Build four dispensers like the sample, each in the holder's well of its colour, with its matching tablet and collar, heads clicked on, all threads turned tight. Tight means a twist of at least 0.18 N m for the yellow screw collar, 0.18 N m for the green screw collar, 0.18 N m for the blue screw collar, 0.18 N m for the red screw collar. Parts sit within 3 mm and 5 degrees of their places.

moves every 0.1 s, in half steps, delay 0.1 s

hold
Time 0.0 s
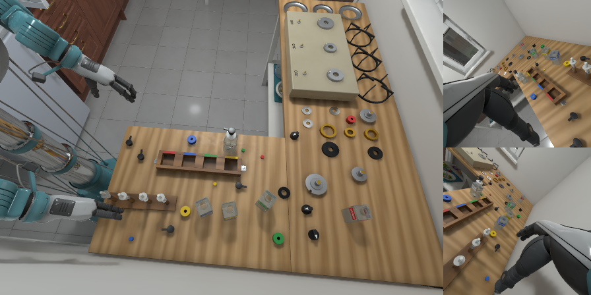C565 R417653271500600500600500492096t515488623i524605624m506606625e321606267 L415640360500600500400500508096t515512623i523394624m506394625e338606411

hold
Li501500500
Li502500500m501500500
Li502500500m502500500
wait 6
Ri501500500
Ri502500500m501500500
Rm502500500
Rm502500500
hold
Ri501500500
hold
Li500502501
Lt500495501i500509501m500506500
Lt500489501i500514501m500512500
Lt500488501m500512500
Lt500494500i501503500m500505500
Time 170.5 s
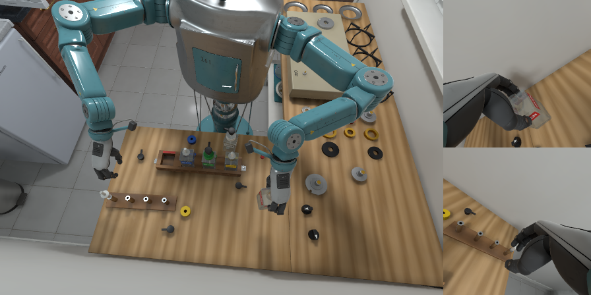C565 R411676312500600501471501404030t515524625i524569626m506569625e390608400 L537665286500600500488500599046t515485625i524424625m507423625e600617348

L398472506500500500500e419478465
L400472506
L400472508
L402472508
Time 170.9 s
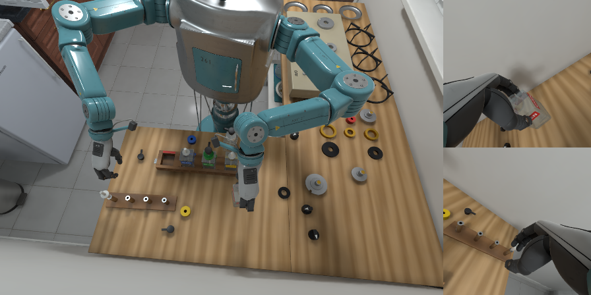C565 R411676312500600501472501404030t515524625i524569626m506569625e390608400 L515658287500600500488500599046t516485625i524424625m507424625e582612340

L406474507500498500500
L424480505e427482495
L446486502
L472492501
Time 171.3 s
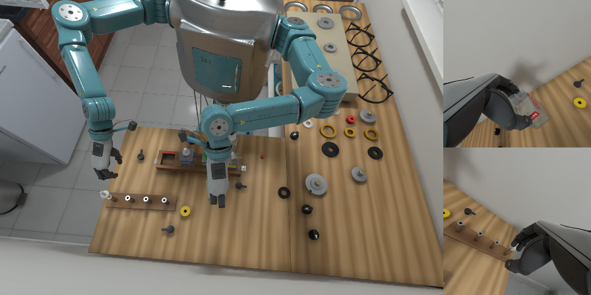C565 R411676312500600501472501404030t515524625i524569626m506569625e390608400 L496653288501600501487499599046t516485625i524424625m507424625e564609337

hold
hold
hold
B499499500
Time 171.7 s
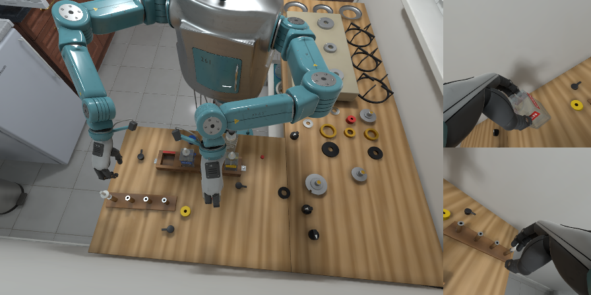C565 R411676312500600501472500404030t515524625i524569626m506569625e390608400 L494653288500600501487500599046t516485625i524424625m507424625e560608337

B495494495
B486484486
R496500504498502500500 B476474476
B468466469
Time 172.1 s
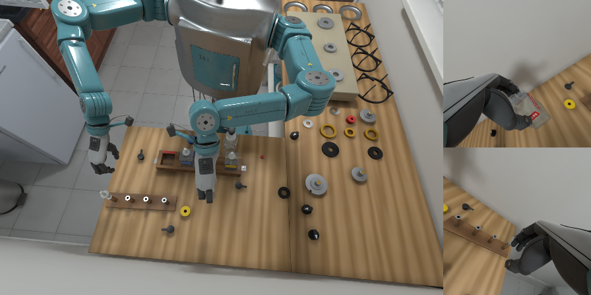C565 R405676319500600501469501405030t515524625i524569626m506569625e387608406 L487653293500600501490499600046t516485625i524424625m507424625e556608340

B462461464
B461459463
B463460464
B467465468
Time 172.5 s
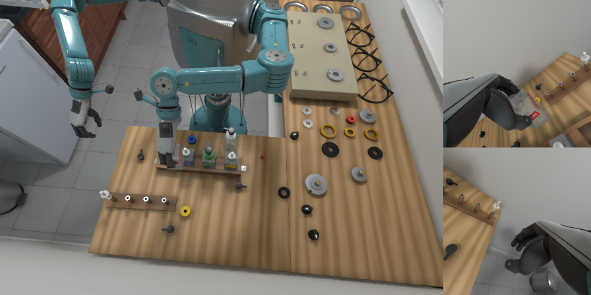C565 R380676354500600500458500409030t515524625i524569626m506569625e374608440 L459653319500600500501500600046t516485625i524424625m507424625e535608356

B474472475
B483482483
B493493493
hold
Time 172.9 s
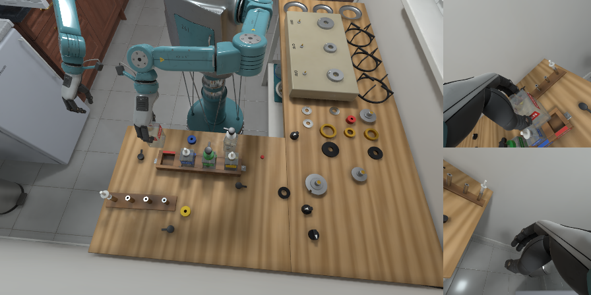C565 R367676377500600499452499412030t515524625i524569626m506569625e366608467 L443652337501600500508500600046t516485625i524424625m507424625e519608369

hold
hold
hold
hold
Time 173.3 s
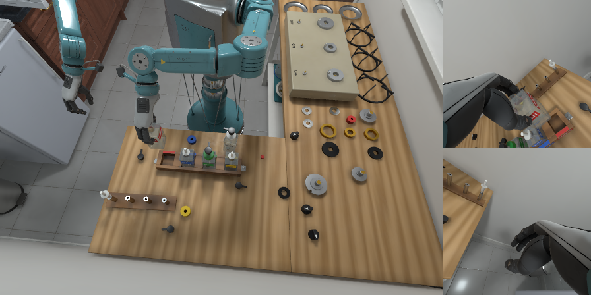C565 R368676376500600500452500412030t515524625i524569626m506569625e366608467 L444653335500600500508500600046t516485625i524424625m507424625e519608369

hold
L500524500
L500550500
L500576500
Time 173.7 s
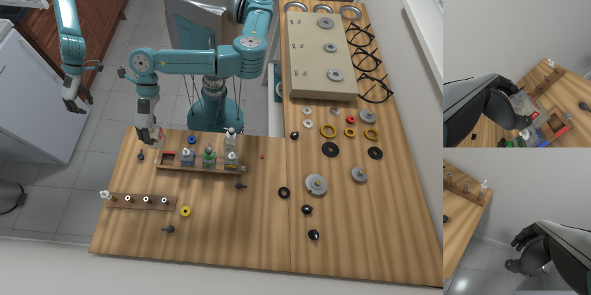C565 R367676376500600500452500412030t515524625i524569626m506569625e366608467 L444656336500600500508500600046t516485625i524424625m507424625e519609369

L500590500
L500598500e502544496
L500594500e500540498
L500576500e496536498
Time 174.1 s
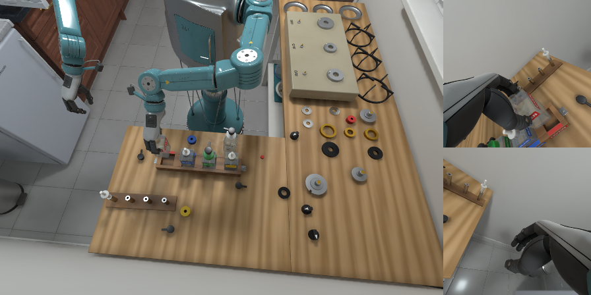C565 R367676376500600500452500412030t515524625i524569626m506569625e366608467 L444676336500600500508500600046t516485625i524424625m507424625e519618368

L500554500e500526500
L500526500
L500506502
hold
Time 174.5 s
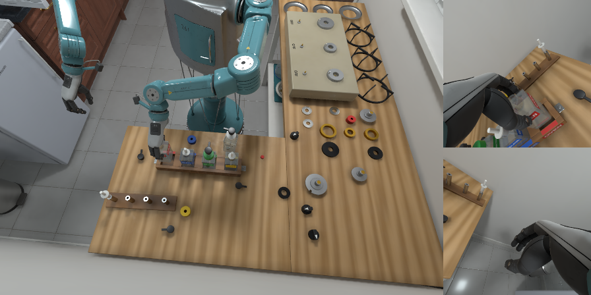C565 R367676376500600500452500412030t515524625i524569626m506569625e366608467 L444686335500600500508500600046t516485625i524424625m507424625e518624368

L500500500
hold
hold
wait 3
L496506502491500495500
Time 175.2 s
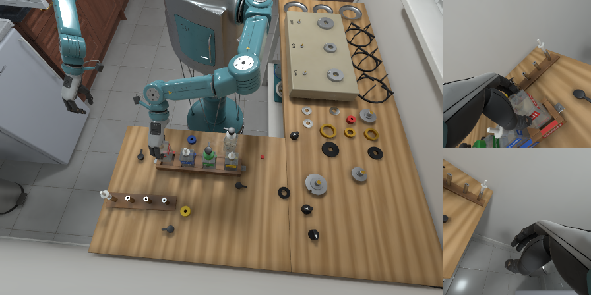C565 R367676376500600500452500412030t515524625i524569626m506569625e366608467 L444686336500600500508500600046t516485625i524424625m507424625e518624368

L493514507484500488500
L489518509482500482500
L491516507482500484500
L495514505489500491500
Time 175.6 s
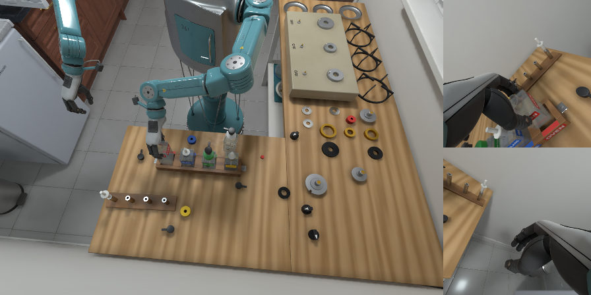C565 R367676376500600500452500412030t515524625i524569626m506569625e366608467 L443688336508599491508508599046t516485625i524424625m507424625e513625369

L496512504
L495510507
L491506509
L491504509
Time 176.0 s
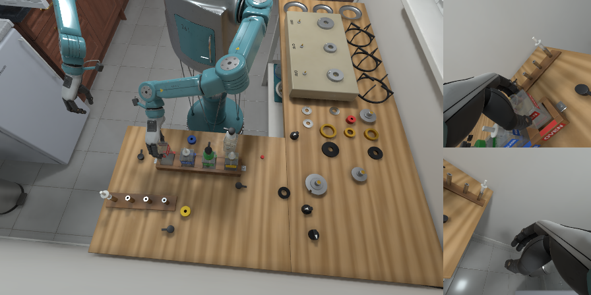C565 R368676376500600500452500412030t515524625i524569626m506569625e366608467 L442691338512598486509513599046t516485625i524424625m507424625e509626370

L495504507
L500508502502500502500
L504510498506500503500
L507512491511500507500
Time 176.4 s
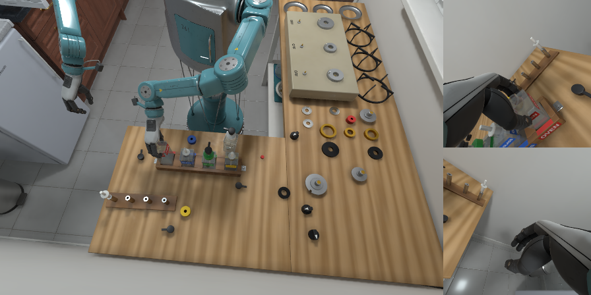C565 R367676376500600500452500412030t515524625i524569626m506569625e366608467 L441692338511599487509512599046t516485625i524424625m506424625e508627371

L511514489513500511500
L512516486514500512500
L512514486513500511500
L511514489511500509500
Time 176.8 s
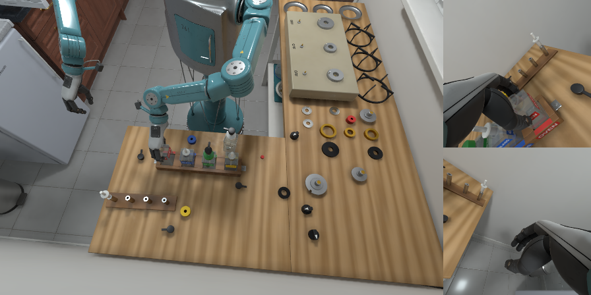C565 R368676376500600500452500412030t515524625i524569626m506569625e366608467 L443695336504600496508504600046t516485625i524424625m506424625e513629369

L507514491507500505500e514502496
L505512495502498504500e504500498
L502508498
L500506498500500500500
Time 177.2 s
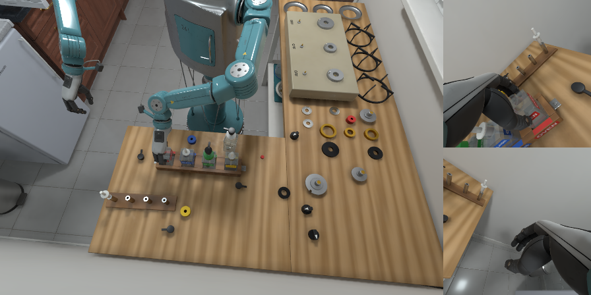C565 R367676376500600500452500412030t515524625i524569626m506569625e366608467 L444698335500600500508500600046t516485625i524424625m506424625e517630368

hold
L500500500
hold
Lt502479496i498510498m500510497
L500500502t501493499i499503499m500503499
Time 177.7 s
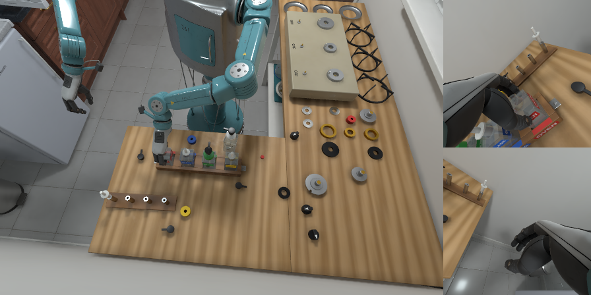C565 R367676376500600500452500412030t515524625i524569626m506569625e366608467 L444699335500600501508499600046t516485625i524424625m506424625e517630368

L500502504t500501500i500499500m500499500
Li501499500m500499500
Lt500501500i501499500m500498500
Lt500502500i500498500m500498500
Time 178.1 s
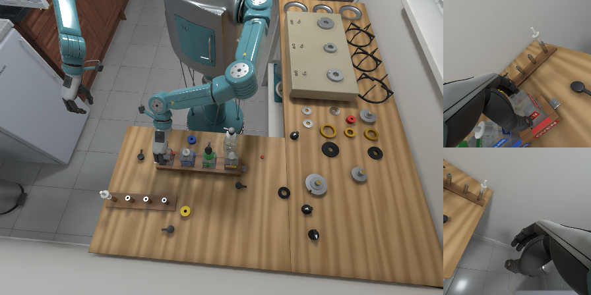C565 R367676376500600500452500412030t515524625i524569626m506569625e366608467 L444699335500600500508500600050t516487625i524422625m507422625e517630368

Lt500505500i500495500m500495500
Lt499509500i499489500m500490500
Lt499508500m500490500
Lm500494500
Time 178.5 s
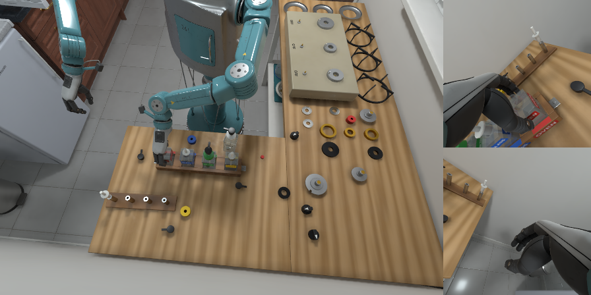C565 R367676376500600500452500412030t515524625i524569626m506569625e366608467 L444699335500600500508500600065t516494625i524413625m507414625e517631368

hold
hold
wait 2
L500472500
L500442500
